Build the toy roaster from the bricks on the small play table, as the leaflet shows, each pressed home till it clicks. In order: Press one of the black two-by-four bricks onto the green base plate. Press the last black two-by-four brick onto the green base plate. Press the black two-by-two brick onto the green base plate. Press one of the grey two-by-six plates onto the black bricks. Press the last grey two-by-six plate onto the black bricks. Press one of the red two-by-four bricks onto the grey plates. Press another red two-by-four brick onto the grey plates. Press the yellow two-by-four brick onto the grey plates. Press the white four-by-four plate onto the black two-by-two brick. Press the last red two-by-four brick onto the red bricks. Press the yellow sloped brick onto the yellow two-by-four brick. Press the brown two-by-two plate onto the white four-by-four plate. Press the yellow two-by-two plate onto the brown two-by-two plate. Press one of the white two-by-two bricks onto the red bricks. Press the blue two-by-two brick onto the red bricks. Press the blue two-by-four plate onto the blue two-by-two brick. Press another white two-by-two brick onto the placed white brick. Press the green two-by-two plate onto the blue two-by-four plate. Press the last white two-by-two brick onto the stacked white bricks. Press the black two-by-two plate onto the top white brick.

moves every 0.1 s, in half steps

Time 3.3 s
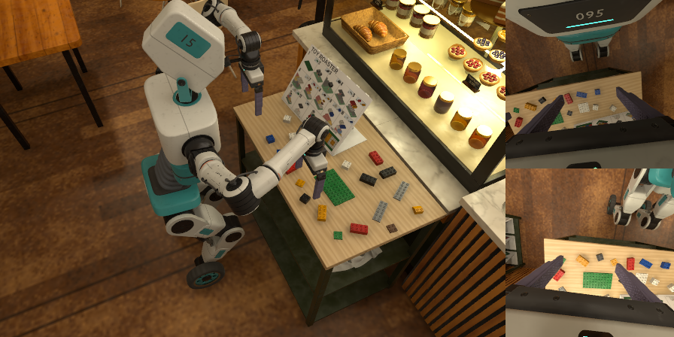C553 R542782449500600500464500593128e488723397 L494764530500600500464500593128e461709596

hold
R500496500 L500496500
R500486500e500486500 L500486500e500486500
R500470500e500470500 L500470500e500468500
R500458500e500458500 L500458500e500460500
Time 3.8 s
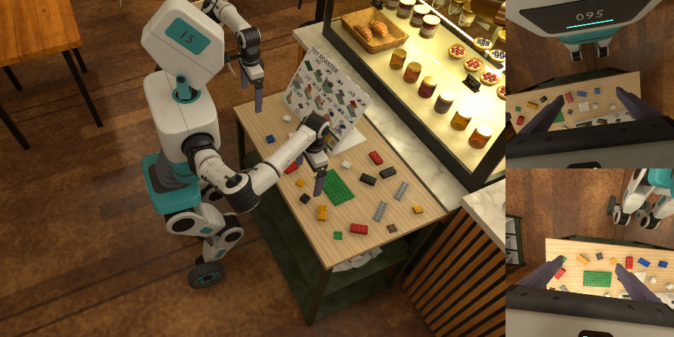C553 R542777449500600500464500593128e488720397 L494759530500600500464500593128e461706596

R500450500e500456502 L500450500e500458498
R500452500e500456502 L500452500e498458498
R500458500e500458500 L500458500e500460498
R500462500e500460500 L500462500e500460500
R500462500e500460500 L500462500e500460500
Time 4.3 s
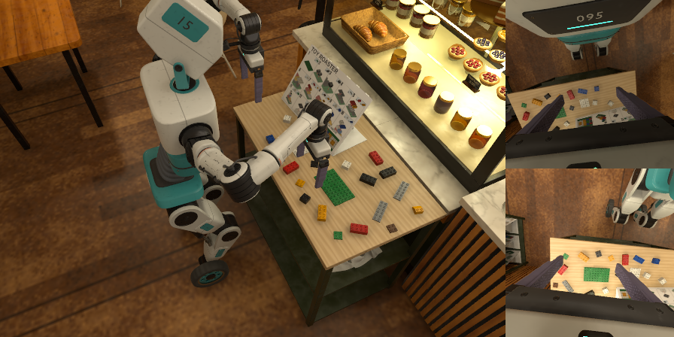C553 R542765449500600500464500593128e488708398 L494747530500600500464500593128e461694596

R500460500e500460500 L500460500e500460500
R500460500e500460500 L500460500e500460500
R500462500e500462500 L500462500e500460500
R500462500e500462500 L500462500e500462500
R500464500e500464500 L500464500e500462500
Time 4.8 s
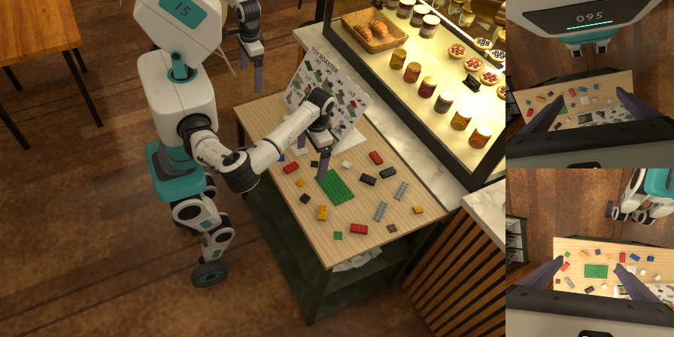C553 R542753449500600500464500593128e488697398 L494735530500600500464500593128e461683596

R500474500e500466498 L500474500e502466502
R500488500e502480496 L500488500e502478504
hold
hold
hold
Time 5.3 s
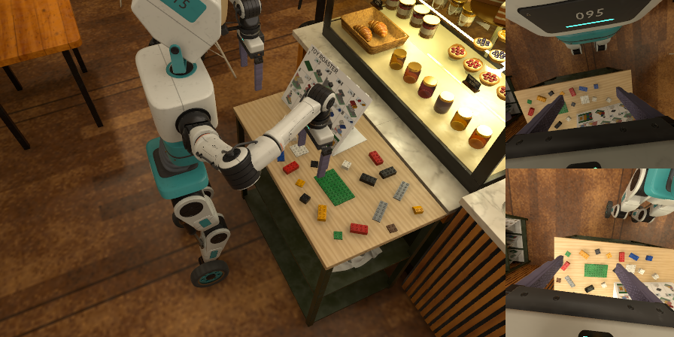C553 R542751449500600500464500593128e488692397 L494733530500600500464500593128e461678596

hold
hold
L500500502
L504498508500496500500
L505498516498492500500
L509498526496490498500
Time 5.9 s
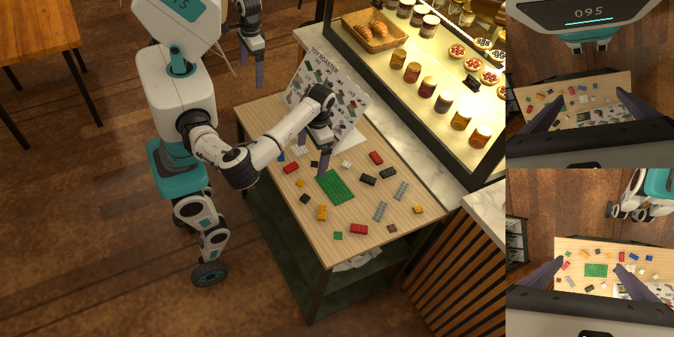C553 R542751449500600500464500593128e488692397 L495732532500600499460501592128e461679598

L512498537496486498500e492516536
L514498545494482498500e492522544
L513500555494478498500e483522551
L513502565492474498500e477526557
L512506573492470498500e473530561
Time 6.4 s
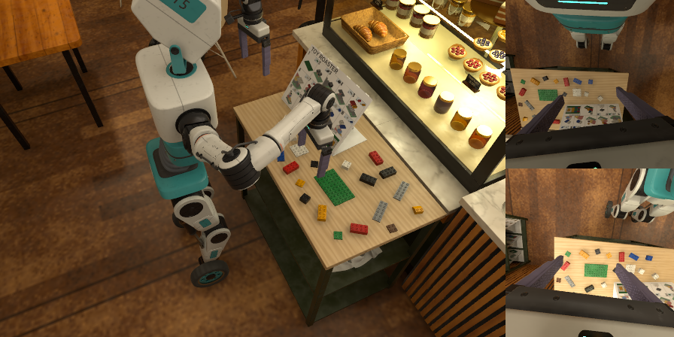C553 R542751449500600500464500593128e488692397 L499733547504600493442508581128e457684611

L512510583492466498500e469534564
L507514589492462498500e462540566
L503520596492460500500e454546566
L497526602494456500500e447550563
L490532604494454502500e439552561
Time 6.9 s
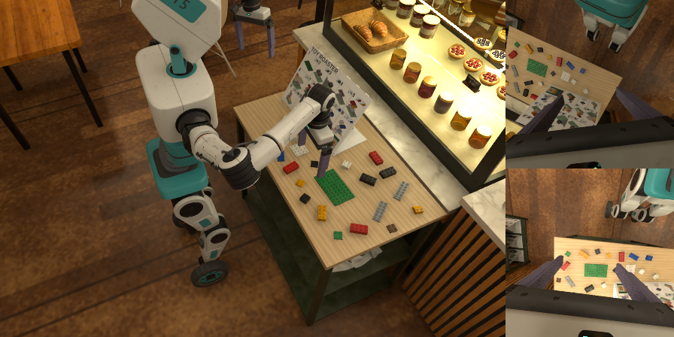C553 R542751449500600500464500593128e488692397 L499738574509599487415515551128e444697630

L482538605494452502500e433554556
L474544607494450502500e425556550
L464548606496448504500e418558544
L454550604496448506500e416556534
L447552597498448506500e413554525
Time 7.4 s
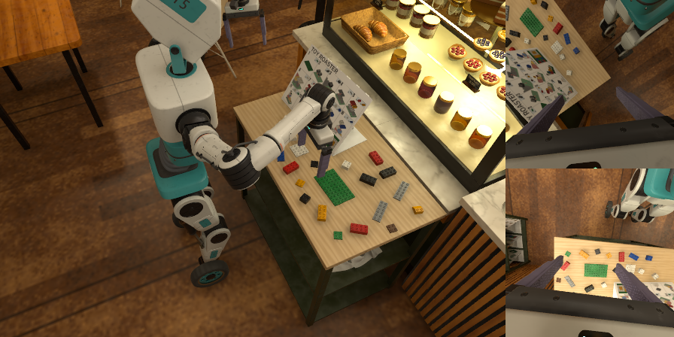C553 R542751449500600500464500593128e488692397 L491750600513598486401514509128e422713643

L439556591498448506500
L431556584500448508500
L426554576499450510500
L422550568499452510500
L421548560501452510500
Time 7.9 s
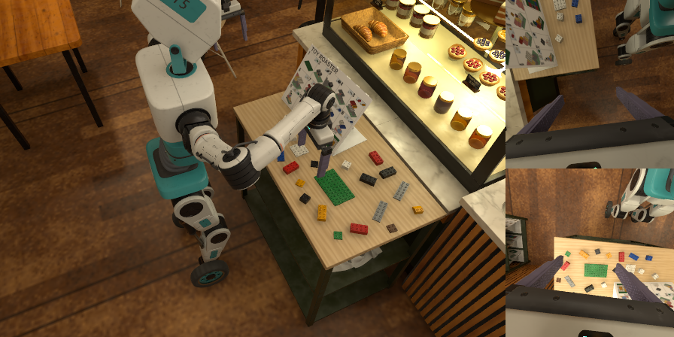C553 R542751449500600500464500593128e488692397 L469767625511599491410506456128e395726644

L419544552503456510500
L420540544503460510500
L424534536503462510500
L430530528504464508500
L437524523504468508500e445508473
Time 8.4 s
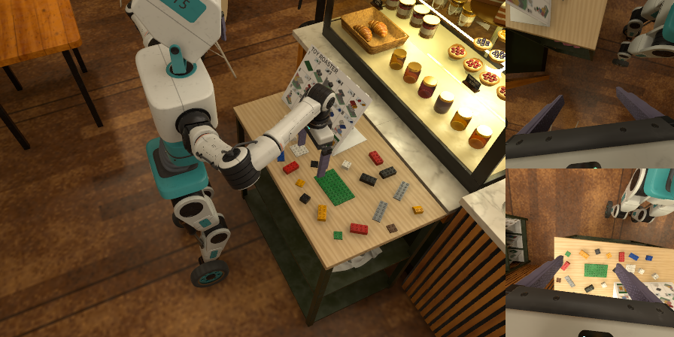C553 R542751449500600500464500593128e488692397 L448777635505600497433501426128e375733637

L443520517504474508500e457500476
L451516513504480506500
R500500500 L461512510502484506500
L472508504502488504500
L484506503502492502500
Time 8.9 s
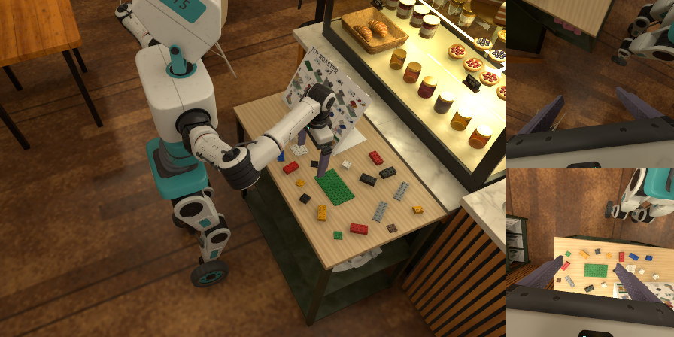C553 R542751449500600500464500593128e488692397 L437780638501600500446500416128e365733631

L492502502500496502500
hold
hold
hold
B500500497
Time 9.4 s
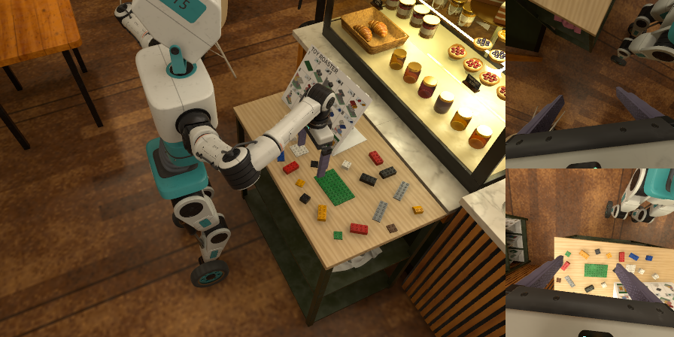C553 R542751449500600500464500593128e488692397 L436780638500600500447500415128e364733630

B500500490
B500500479
R500500498 L502500500 B500500468
B500500459
L502500500 B500500451
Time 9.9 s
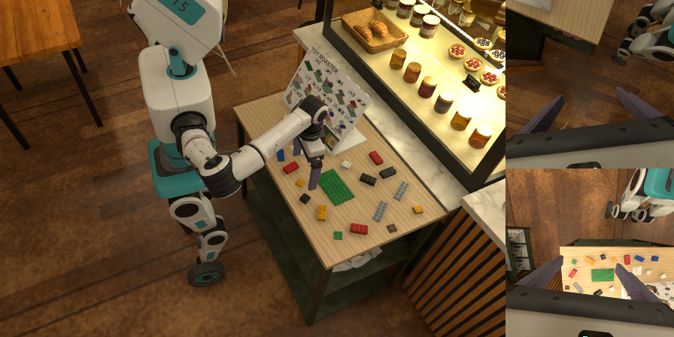C553 R536751438500600500473500596128e477692391 L449780636500600500439500420128e376733635

B500500443
R498500498 B500500437
B500500431
B500500427
L501500498 B500500424
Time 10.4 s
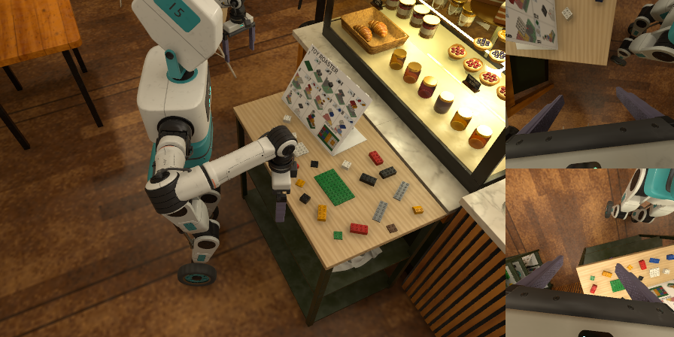C553 R511751408500600500501500600128e446693381 L484780623500600500420500440128e410733642

B500500423
L500500500 B500500423
B500500424
B500500427
B500500431
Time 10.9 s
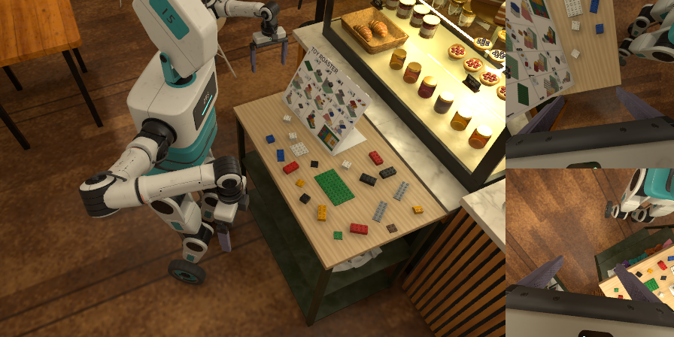C553 R479751386500600500530500595128e408693379 L515781600499600500406499466128e450733640

B500500437
B500500444
B500500452
B500500460
R503500500 L499500501 B500500469
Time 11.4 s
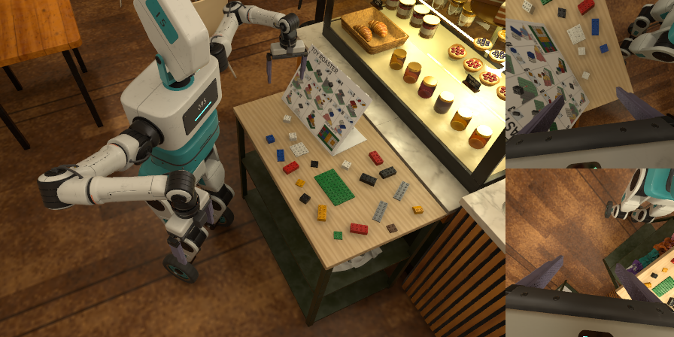C553 R454751378500600500548500588128e381693384 L531781580500600500401500485128e477733631

B500500479
B500500490
R501500501 L500500503 B501500494
B504500487
B507500474
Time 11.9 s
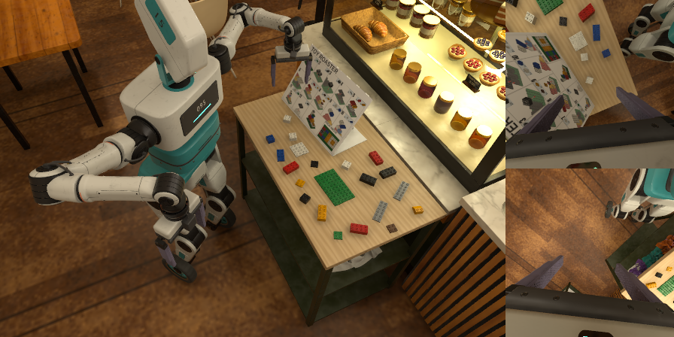C553 R448751376500600500553500585128e376692387 L535781574500600500400500491128e484733627

R500502497 L501500496 B511500461
B514499450
R498500499 L501500498 B517499441
L501500498 B519499434
B520499429
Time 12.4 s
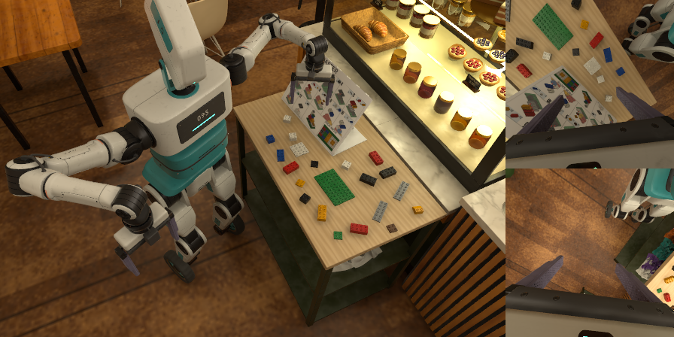C553 R426751367500600500570500572128e359693393 L554781542500600500401500513128e514733607

B520498427
R497500501 B520498428
B519499431
R500500500 B518499436
B516499443
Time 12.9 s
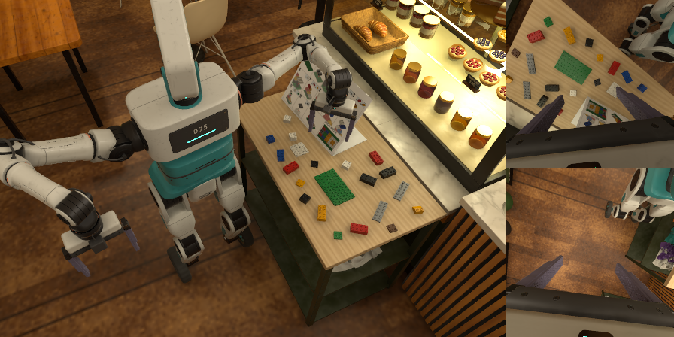C553 R397751365500600500586500551128e338693408 L567781498500600500408499538128e546733571

B513499453
R500500500 B509500464
B506500477
L499500504 B503500489
R502500500
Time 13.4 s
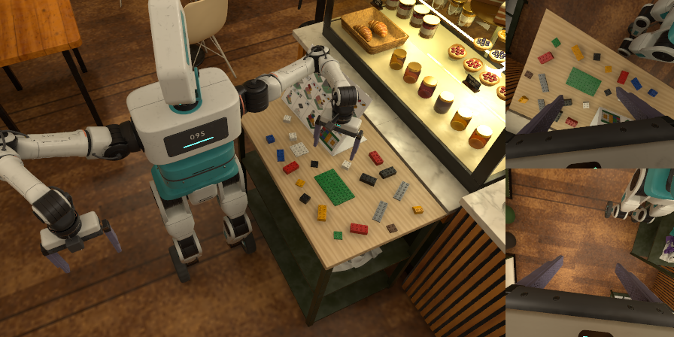C553 R386751365500600500591500542128e331693416 L568781482500600500412500547128e557733553

R502500500
hold
L502500500
hold
hold
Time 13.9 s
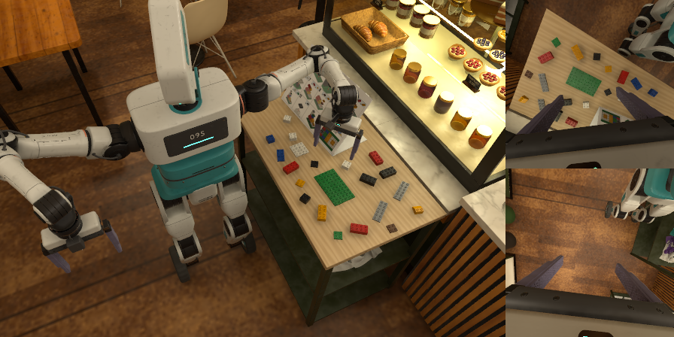C553 R387751366500600500591500542128e331692416 L569780482500600500412500547128e556733554

L520514502500500500460
L540530507500500500460
L553548508500502500460
L564562507
L567568510500500498475
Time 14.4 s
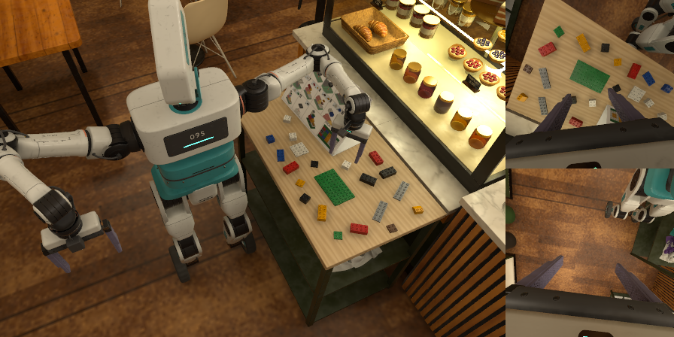C553 R387751366500600500591500542128e331692416 L582793484499600500412499548085e556732554

L567570510
Re500500500 L568570508498502498500e510504487
L570570508
L570568508
L567568510
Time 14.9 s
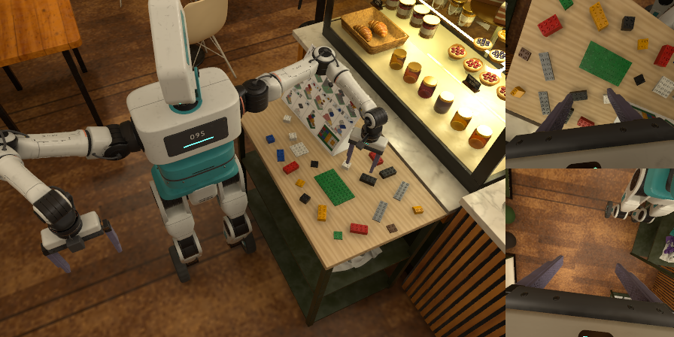C553 R387751366500600500591500542128e331692416 L599810487499600500413499549085e560732550

L564564507
L558558507500502498500
L544546503
L528534501
L514518502
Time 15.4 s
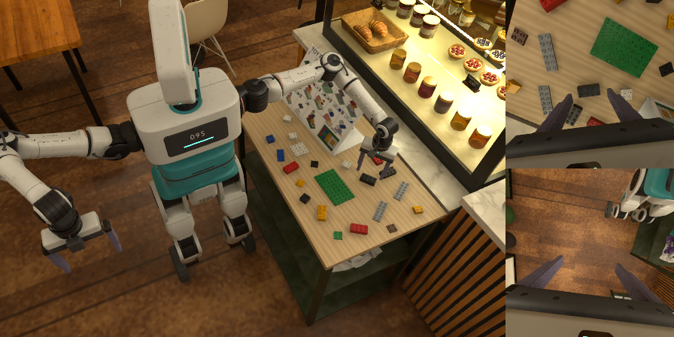C553 R387751365500600500591500542128e331692416 L613825489499600501413499549085e565732541

hold
hold
hold
L498518498
L494534497498502500500
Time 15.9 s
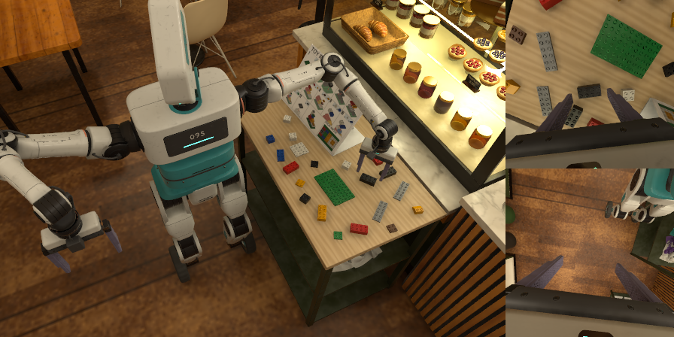C553 R386751366500600500591500542128e331692416 L613828489500600500413500550085e566732540

L496540500
L498536500
L500522500
hold
hold
hold
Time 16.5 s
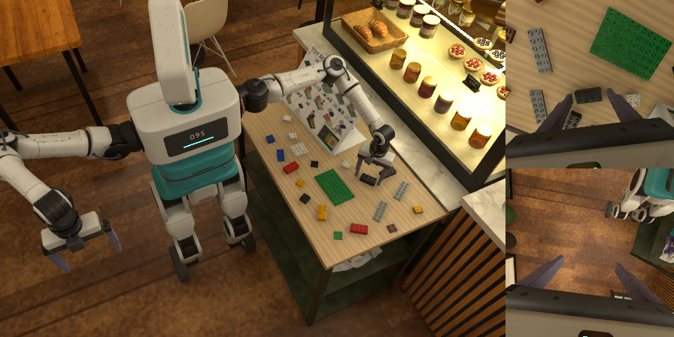C553 R387751366500600500591500542128e331692416 L612834489500600500413500550085e567732538

L500500498
L500504498
L500506500
L500506502
L500506500
